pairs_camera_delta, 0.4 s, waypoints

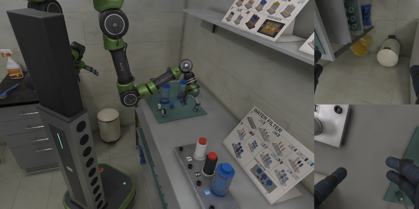R 189 10 1132, -5 83 56, -65 -45 61, 58, tips 0 -38 146, 12 36 147, -12 37 147. L -516 -208 1431, 31 60 74, -94 32 13, 126, tips 0 75 145, 12 -74 147, -12 -74 147. Base. Camera 883, 4 -83 -56

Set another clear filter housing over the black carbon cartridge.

R: position x=-44 y=-87 z=+122 rotation rx=+1.5 ry=-24.9 rz=-16.8 grip=+1 thumb thumb_x=+0 thumb_y=+0 thumb_z=+0 index index_x=+0 index_y=+0 index_z=+0 middle middle_x=+0 middle_y=+0 middle_z=+0 | L: position x=+0 y=+0 z=+0 | base forward=+0 left=+0 turn_left=+0.0
